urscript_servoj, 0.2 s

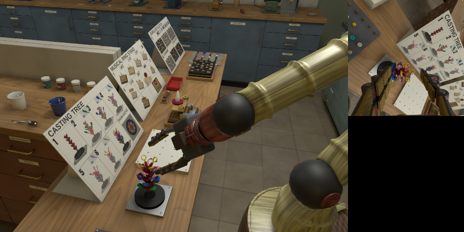R joints -28 -41 37 118 -47 45 6, 447 55 1102, 63 -26 -73, 52 -55 65, 64. Torso joints 111. Base. Camera 281 589 1594, 19 -81 -55, -97 -23 0
servoj([-0.4817, -0.7199, 0.6454, 2.0673, -0.8231, 0.7925, 0.1098])
rq_move(131)
set_torso([0.111])
set_base([0.000, 0.000, 0.0000])

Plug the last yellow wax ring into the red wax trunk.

servoj([-0.4830, -0.7192, 0.6441, 2.0664, -0.8221, 0.7949, 0.1083])
rq_move(62)
